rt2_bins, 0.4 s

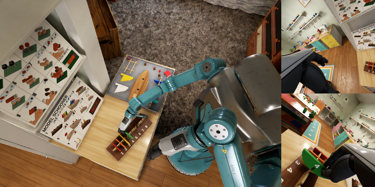R 565 -196 133, 13 6 -99, 86 49 15, 1, tips 15 39 124, 21 55 125, 4 55 125. L 448 71 670, 0 0 -100, -100 0 0, 96, tips 15 12 123, 21 -106 124, 4 -106 125. Base. Camera 568 146 1273, -15 -44 -88, -95 33 0

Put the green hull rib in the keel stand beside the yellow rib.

0 128 128 110 126 130 130 255 128 128 128 128 128 128 128 128 128 128 128 128 128 128 128 0 128 128 128 128 128 128 128 128 128 128 128 128
